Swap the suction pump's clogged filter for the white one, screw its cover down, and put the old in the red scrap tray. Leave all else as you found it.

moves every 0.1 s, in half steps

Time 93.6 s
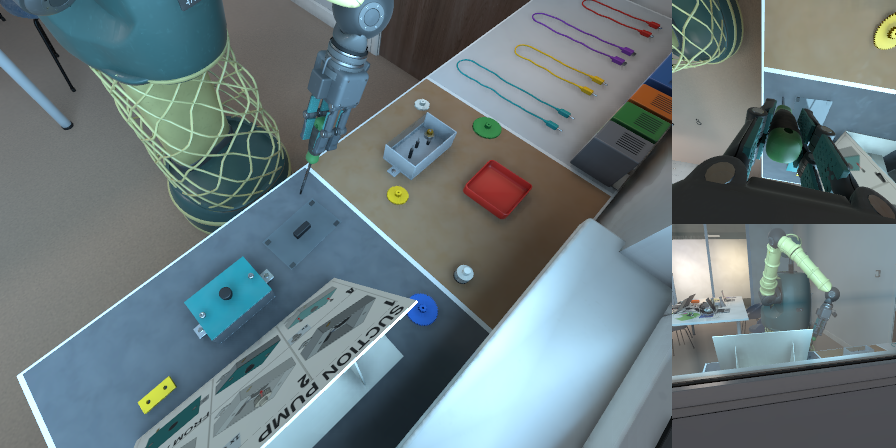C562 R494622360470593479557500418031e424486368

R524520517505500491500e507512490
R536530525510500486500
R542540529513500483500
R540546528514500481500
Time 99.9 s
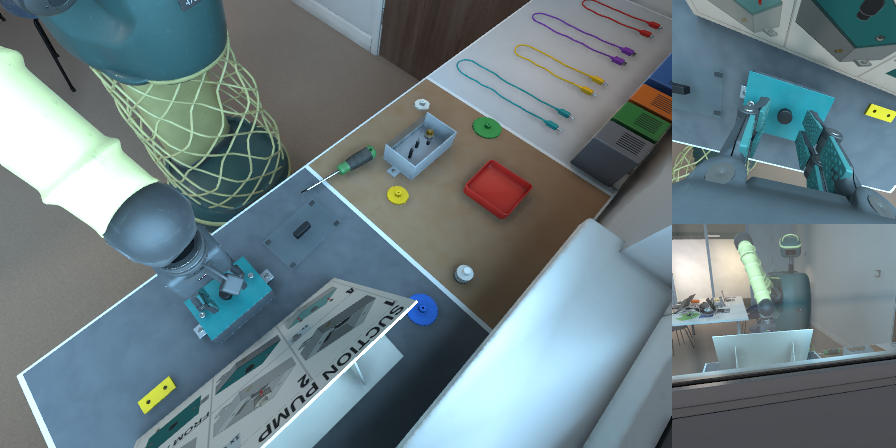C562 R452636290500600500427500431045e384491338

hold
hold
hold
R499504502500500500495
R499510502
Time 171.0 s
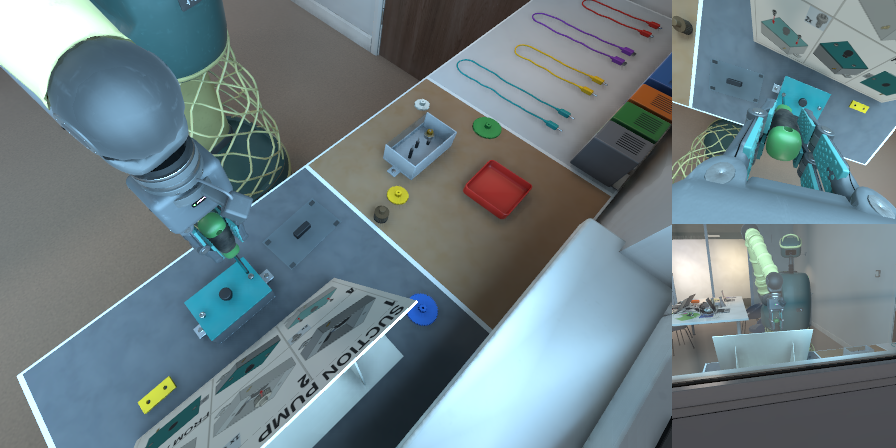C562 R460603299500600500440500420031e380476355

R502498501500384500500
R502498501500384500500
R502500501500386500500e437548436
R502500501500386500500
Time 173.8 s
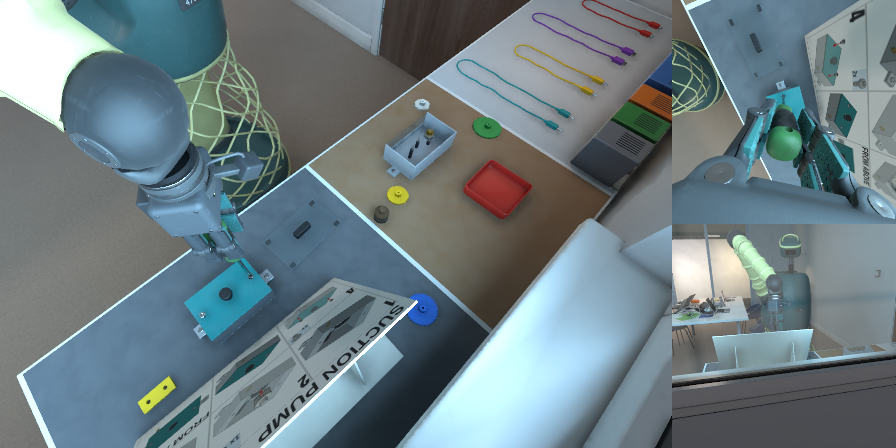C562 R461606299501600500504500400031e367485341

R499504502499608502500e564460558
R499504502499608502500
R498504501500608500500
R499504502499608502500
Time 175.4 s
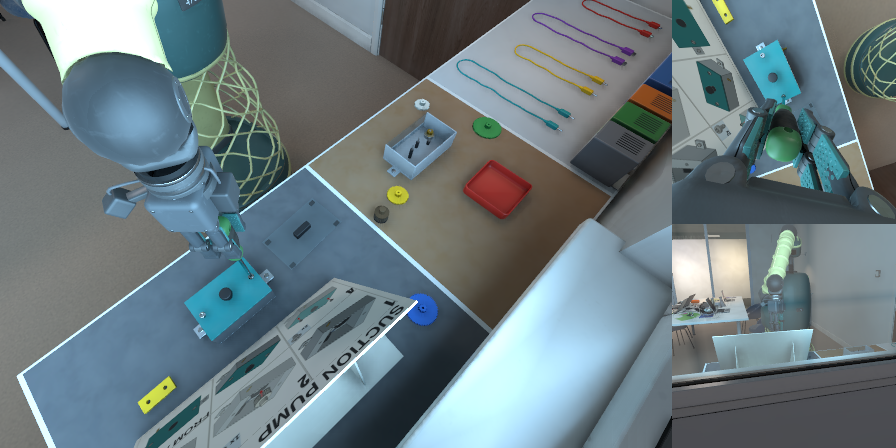C562 R461606299501600500510500599031e430479393

R501508504501564502500
hold
hold
hold
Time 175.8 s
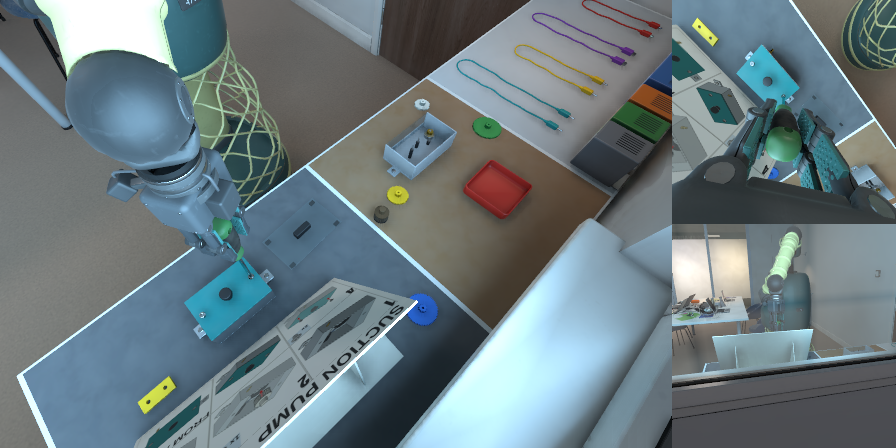C562 R461606299501600499529501596031e436482397

R499500502
R499494504501494502500
R499488504502472501500
R499486504502444501500
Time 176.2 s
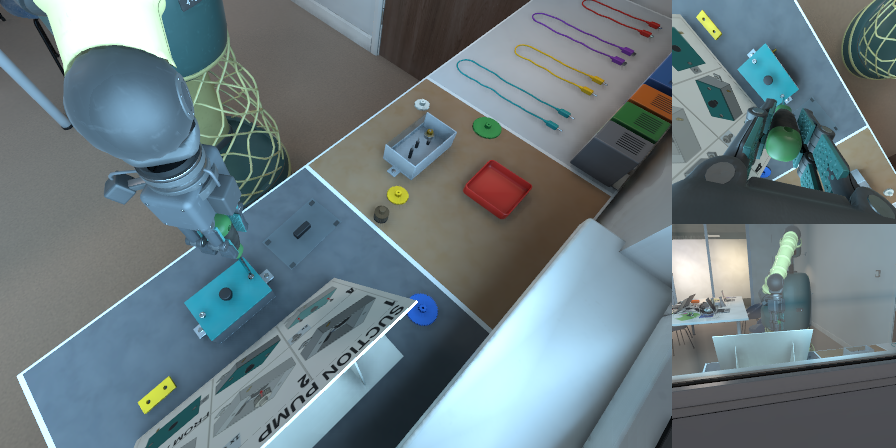C562 R461604300500600500515500599031e434480397

R498492499502416501500
R498498499502396501500
R500498500500386500500
R500496500501384498500
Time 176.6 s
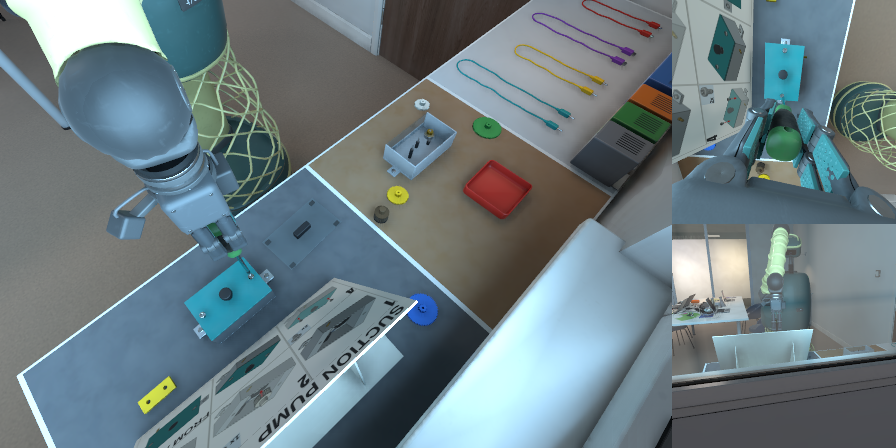C562 R461604300500600500440500580031e420474387

R500496500501384498500e409480434
R498498499500384500500
R498498499500386500500
R500498500500386500500e414504431
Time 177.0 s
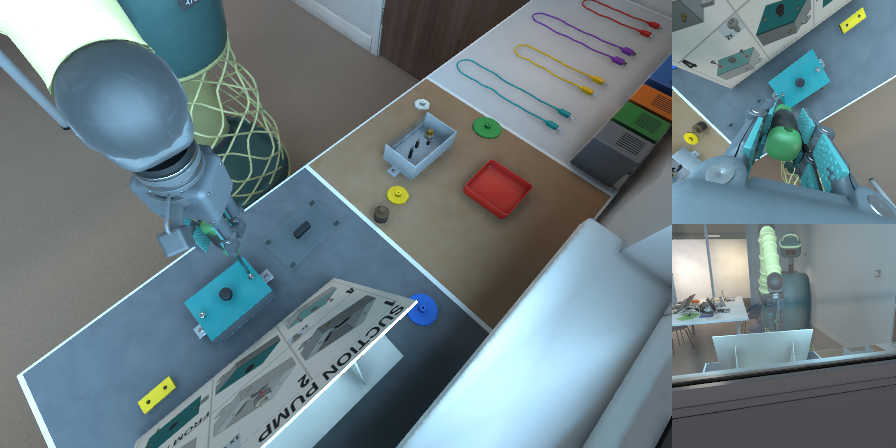C562 R460604299500600500400500506031e402472373

R501498498500386500500
R499498498501384498500
R501498498501384498500
R502498499500386500500
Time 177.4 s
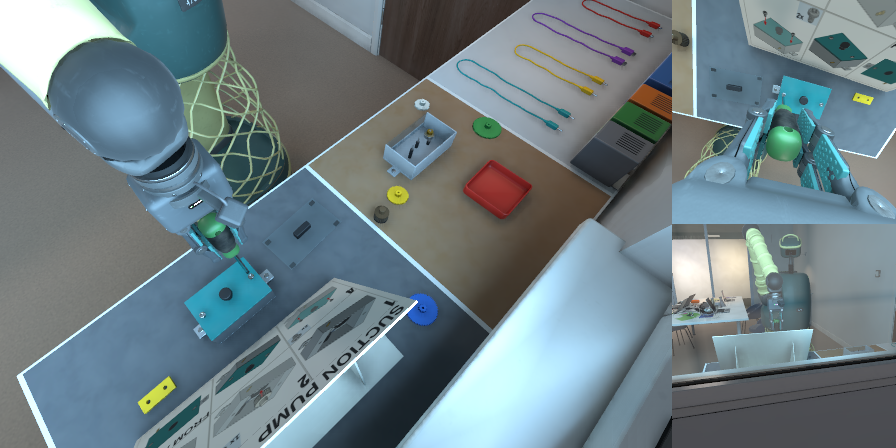C562 R460604299500600500432500427031e383475358

R502498499500386500500
R502498499500386500500e429540429
R501498498500384500500
R500500500500384500500
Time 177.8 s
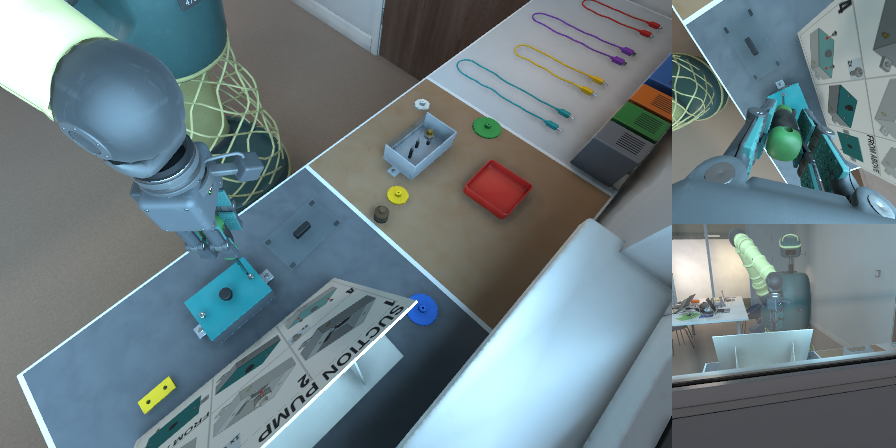C562 R460603298500600500513500401031e369483343

R502500501500386500500
R504498501498386499500e448554443
R503498503500388500500
R501500502500394500500
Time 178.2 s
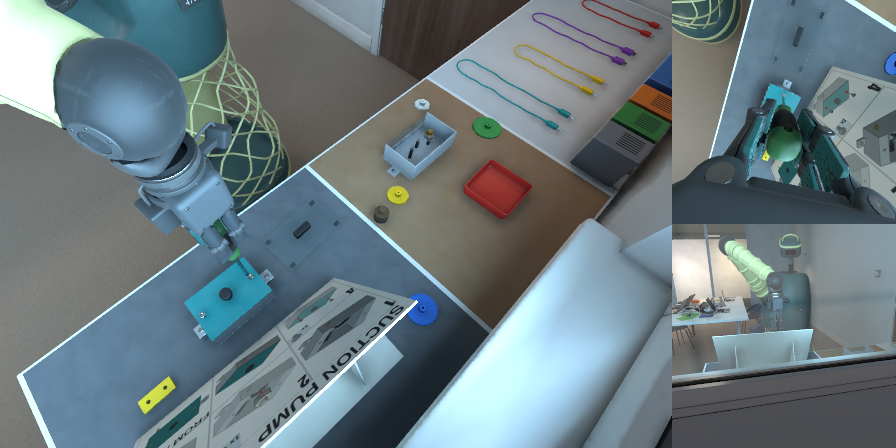C562 R461603298500600500583500444031e358494331

R502500501501418498500
R501500502501444498500
R501498502500472500500
hold
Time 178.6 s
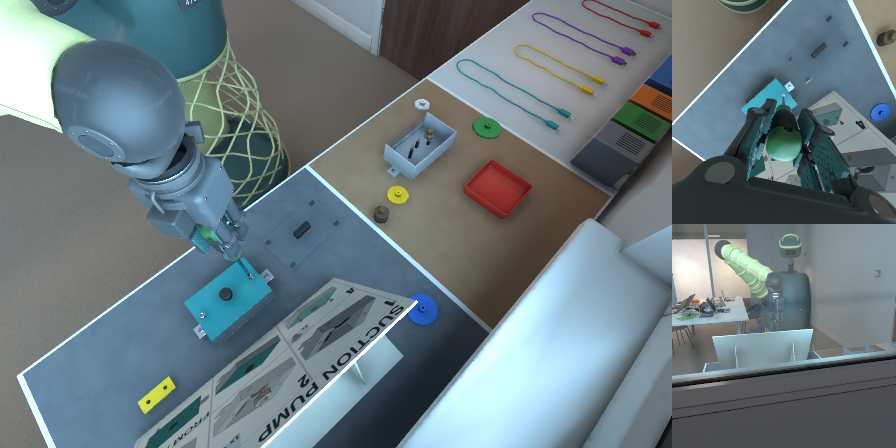C562 R461604298500600500597500477031e354500326

hold
R499498502500500500500
hold
hold
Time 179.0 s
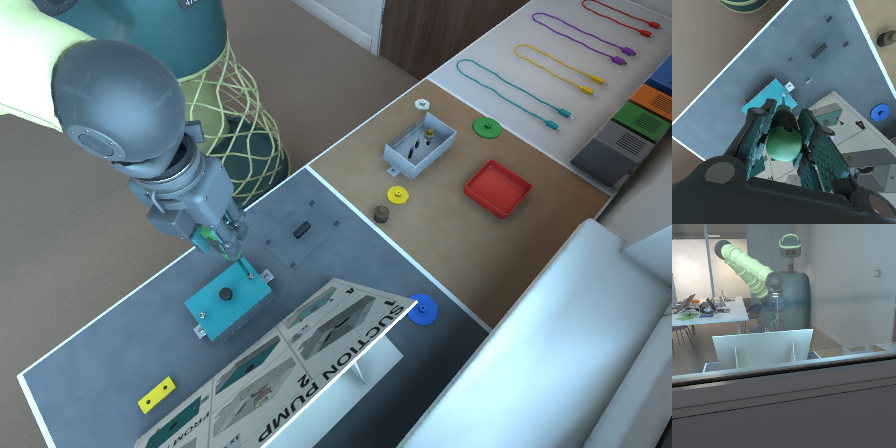C562 R461604298500600500597500477031e354500327

hold
R499504502
R499508502
R501512502e502508494
R501514502500504500500e504506495
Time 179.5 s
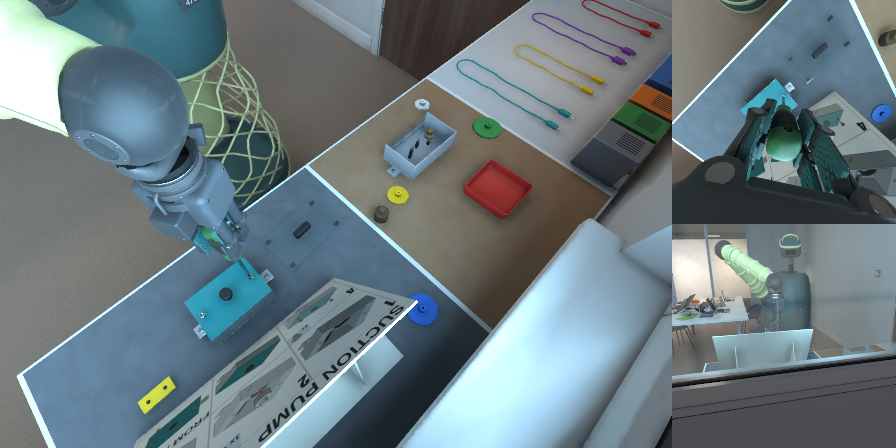C562 R461605299500600500597500477031e354501326

R499510502500526500500e509492505
R500502500500554500500e517476520
R500502500500582500500
R500502500499600502500e538454540
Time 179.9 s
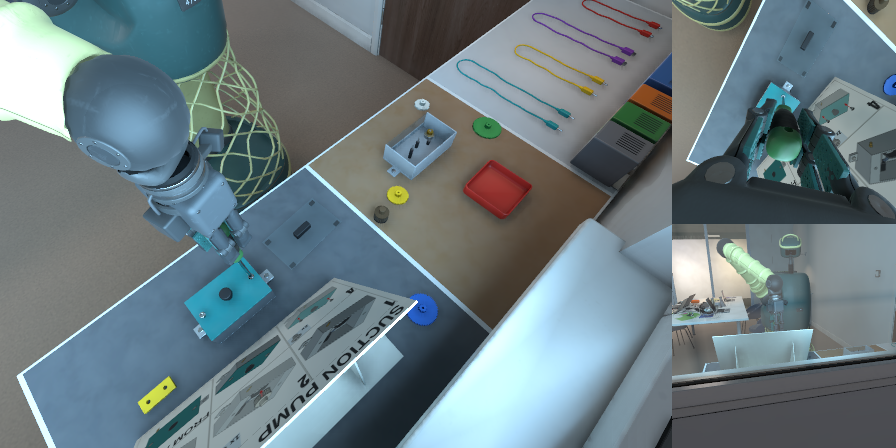C562 R461606299501600501582500443031e357497329

R500502500499608502500
R498502499499608502500
R498502499499608502500
R498502501499608502500e561454557
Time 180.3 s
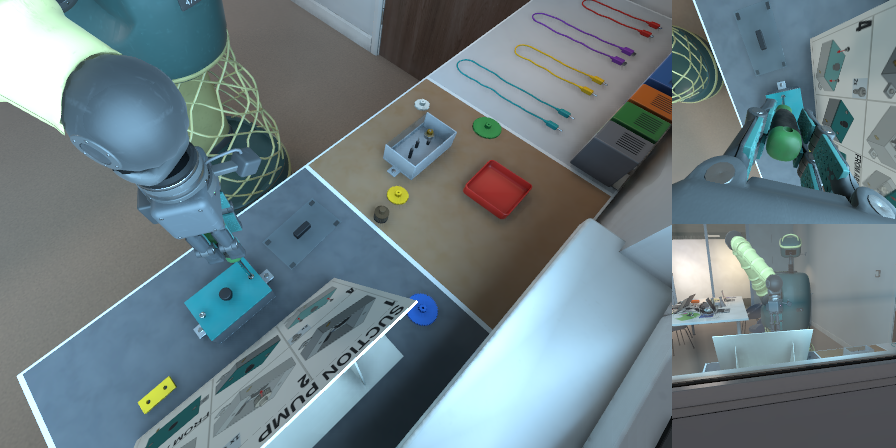C562 R461606298501600500514500401031e367486340

R498502501499608502500
R498504501499608502500
R499504502499608502500
R499504504499610502500e575470565
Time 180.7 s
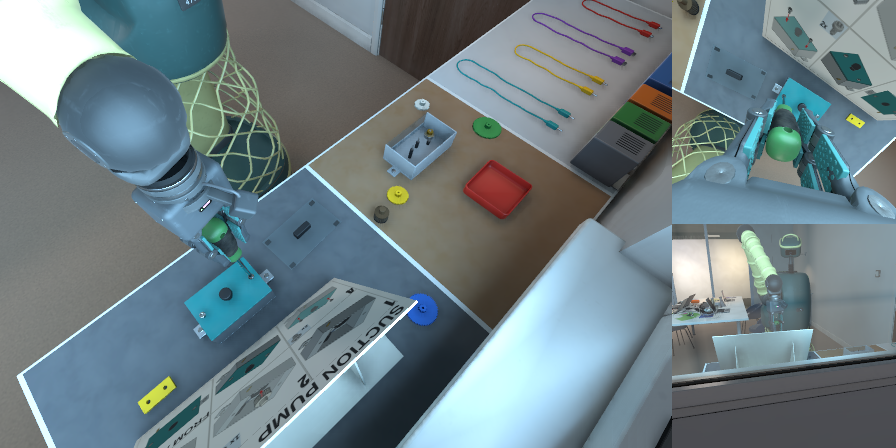C562 R460606299501600501437501422031e380477353

R499504504499608504500
R499504504499608504500
R499504504499608504500
R499504504498608506500
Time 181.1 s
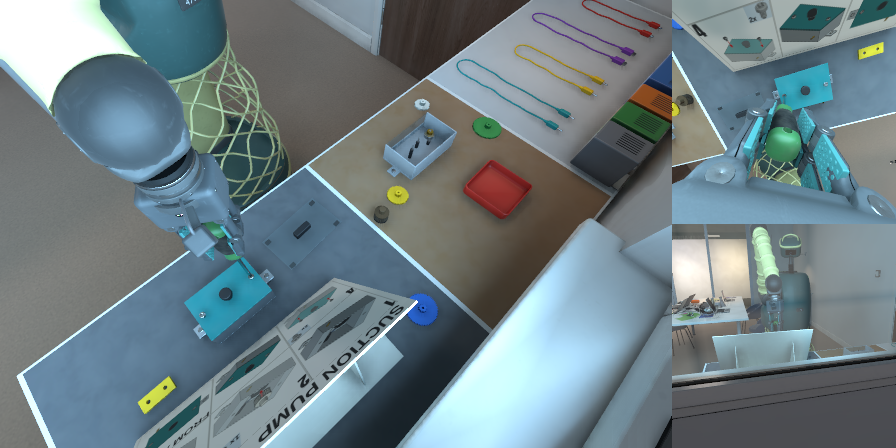C562 R460606299502600500400502493031e395473367

R501506504500608506500e589500565
R501506504500608506500
R499506504503608505500
R499506504503608505500
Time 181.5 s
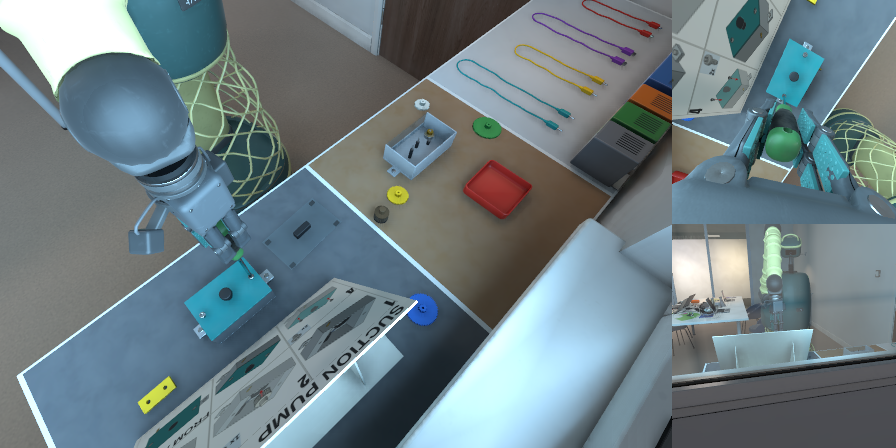C562 R461606299502600499427502568031e412473380

R501506504503608505500
R501508504503608505500
R501508504503608503500
R501508504501600502500
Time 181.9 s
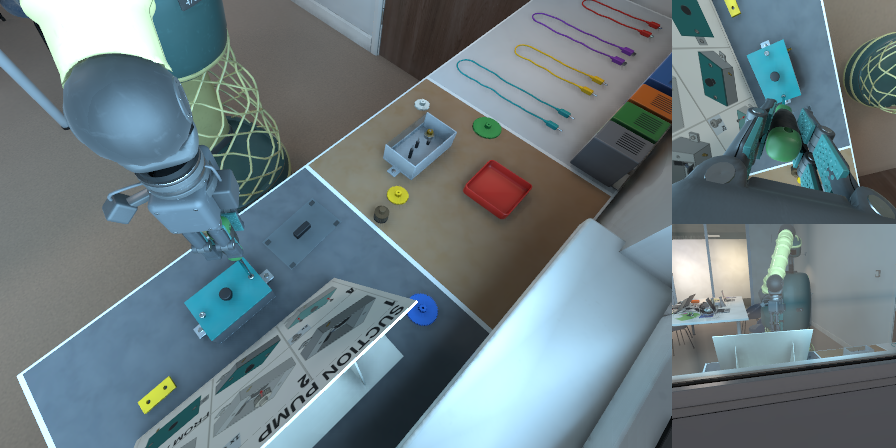C562 R461606299501600499500501600031e430478393

R501508504501562502500
R501508504501522502500
hold
hold
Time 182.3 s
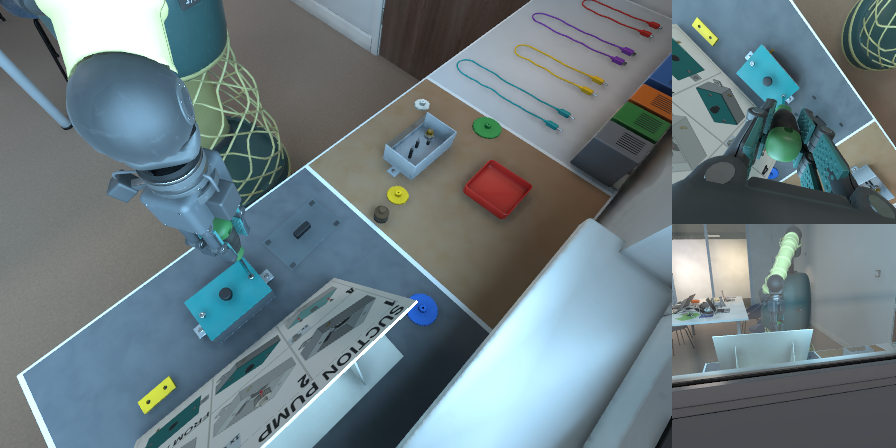C562 R461606299501600499529501596031e436482397

R499500504
R499494504501494502500
R499488504501474502500
R499486504502448501500e457478475
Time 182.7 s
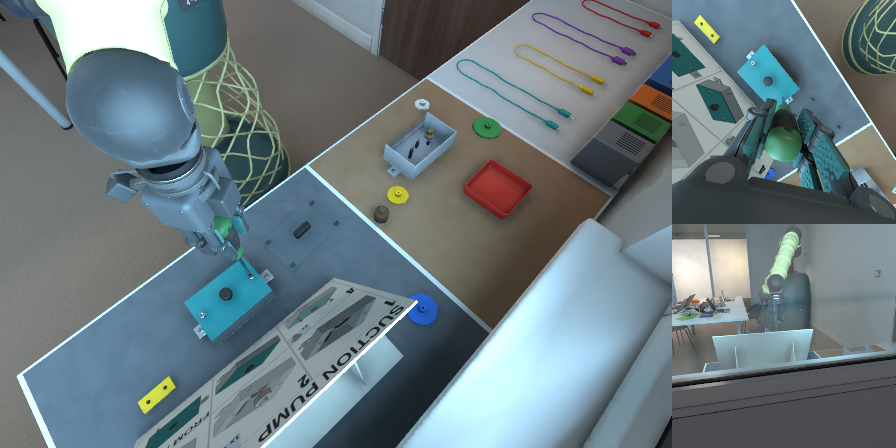C562 R461605300500600499521501598031e434481397

R498492501502422501500e437470459
R498498499502402501500
R501498498501394498500
R500496500501394498500
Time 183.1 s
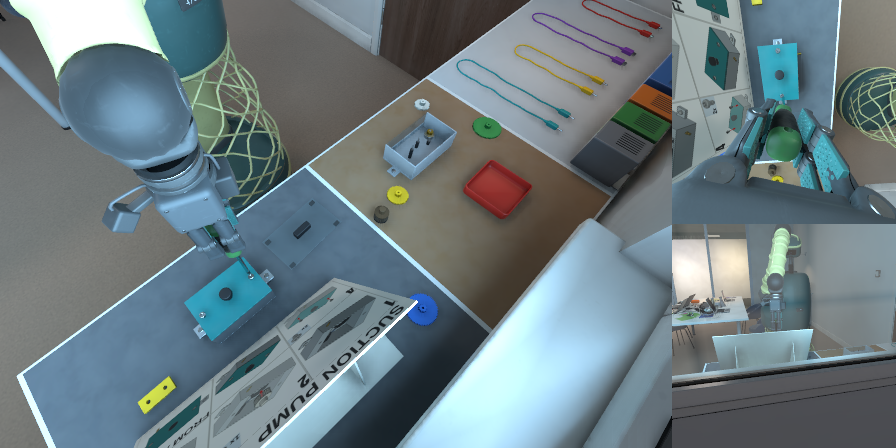C562 R461604300500600500454500589031e420474387

R498496499500394500500
R498498499500394500500
R500498500500394500500
R498498499500394500500e419500435
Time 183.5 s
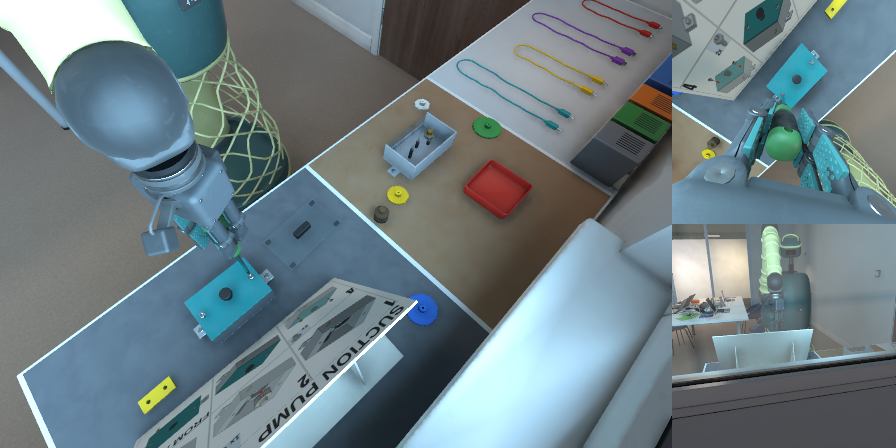C562 R460604300500600500404500528031e403472375

R499498498500394500500
R501498498501392498500
R501500498500394500500
R501498498500394500500
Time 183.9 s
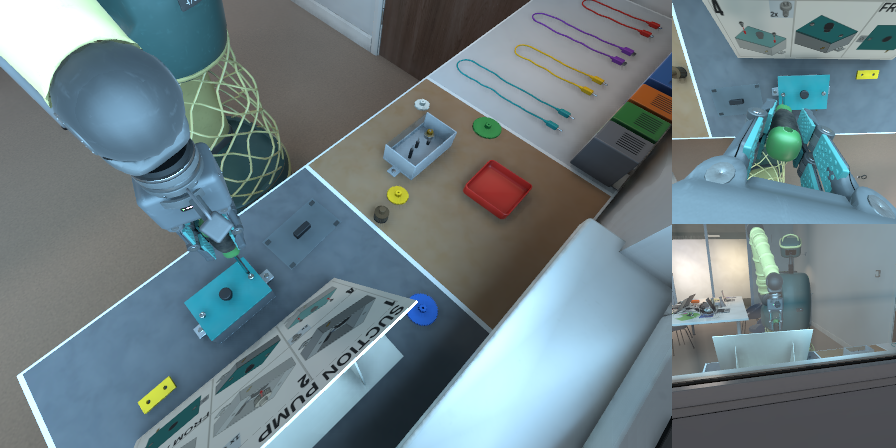C562 R460604299500600500413500450031e387474361

R502498499500396500500
R502498499500402500500e436530440
R501498498500424500500
R500498500500450500500
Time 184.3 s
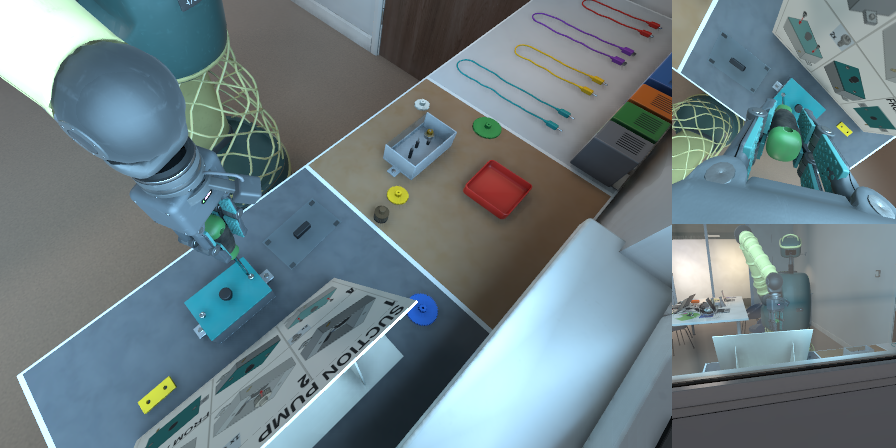C562 R460604298500600500466500406031e374480349

R501498502500474500500
hold
hold
hold
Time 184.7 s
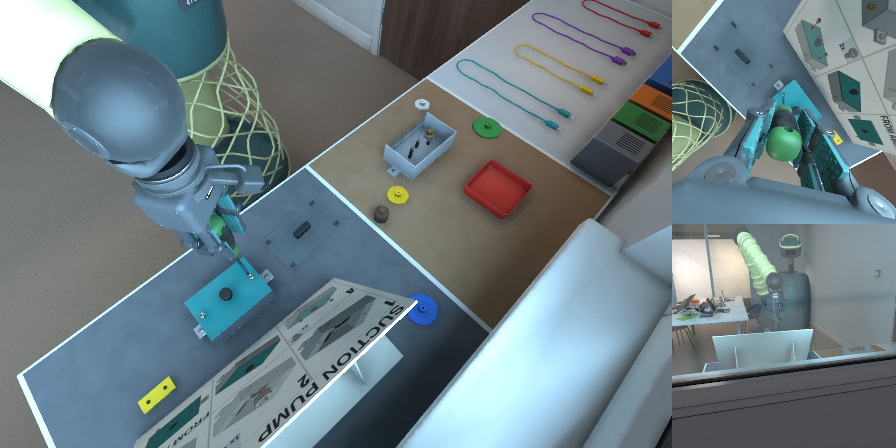C562 R460604299500600500478500403031e372481347

R500500500500500500500
hold
hold
R502502501
R504504499
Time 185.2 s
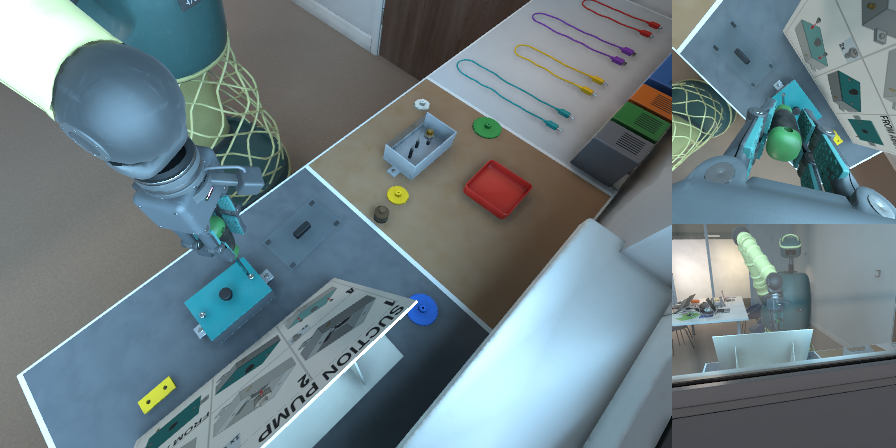C562 R460604298500600500478500403031e372481347

R504506499
R502506501
R499508502
R499510502500504500500
